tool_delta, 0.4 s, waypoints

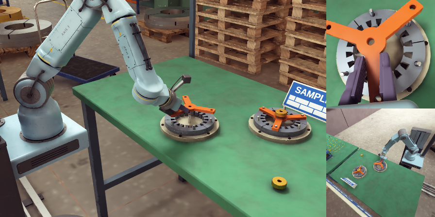R 62 549 1055, 61 63 47, 61 0 -79, 21. Base. Camera 636, -1 46 89, 100 2 0

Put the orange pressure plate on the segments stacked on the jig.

R491499506498504502488 B500500500
